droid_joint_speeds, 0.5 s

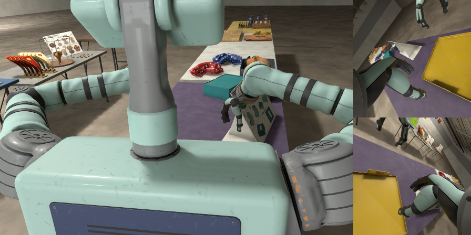R joints 74 56 -55 106 92 -80 53, 523 -110 283, 1 -1 -100, 81 58 0, 57, tips 13 5 105, 18 74 106, 4 75 105. L joints 80 60 -64 107 92 -72 54, 522 110 282, 0 0 -100, -82 57 0, 57, tips 13 -4 105, 18 -74 105, 4 -74 105. Torso joints 283. Base. Camera -295 -99 698, 89 18 -43, 17 -98 -6

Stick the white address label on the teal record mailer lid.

[0.00, 0.00, 0.00, 0.00, 0.00, 0.00, 0.01, 0.29, 0.000, 0.000, 0.000, 0.000, 0.000, 0.000, 0.000, 0.000, 0.000, 0.00, 0.01, 0.00, 0.00, 0.00, 0.00, 0.00, 0.28, 0.000, 0.000, 0.000, 0.000, 0.000, 0.000, 0.000, 0.000, 0.000, 0.000, -0.005, -0.307, 0.212]
